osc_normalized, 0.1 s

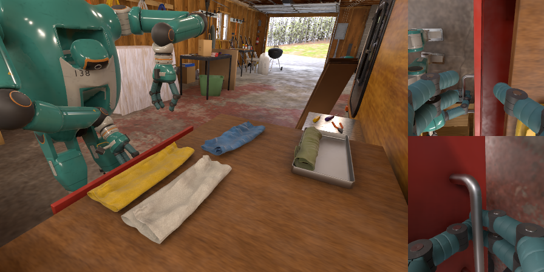R 352 -28 705, 74 3 -67, -67 -3 -74, 0, tips 0 -4 143, 12 2 144, -12 1 144. L 375 110 907, 0 0 -100, 100 -1 0, 36, tips 0 27 145, 12 -26 147, -12 -26 147. Base. Camera 895 -473 1138, -47 78 -41, 85 53 3

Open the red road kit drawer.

[-0.060, -0.002, -0.001, 0.003, 0.023, -0.003, 1.00, 0.000, 0.000, 0.000, 0.000, 0.000, 0.000, 0.000, 0.000, 0.000, 0.000, 0.000, 0.000, 0.000, 0.000, 0.000, 0.42, 0.000, 0.000, 0.000, 0.000, 0.000, 0.000, 0.000, 0.000, 0.000, 0.000, 0.000, 0.000]
